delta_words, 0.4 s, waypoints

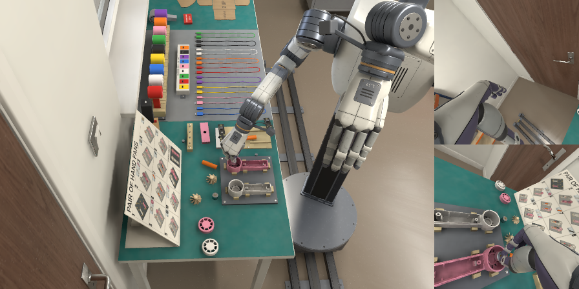R 97 1260 878, -1 100 10, -61 7 -79, 0, tips 15 39 125, 17 53 126, 6 44 69, -10 41 60, -22 40 55. L 243 584 453, 0 100 0, 41 0 91, 96, tips 15 12 123, 21 -106 124, 4 -106 125, -13 -107 122, -28 -104 102. Base. Camera 1342, 2 80 60, 100 -2 0

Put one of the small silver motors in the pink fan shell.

R right 1 down 11 near 1 tipaway 3 open 1t501505499i501495498m500500501r500500500l500500500 L right 0 B500500500
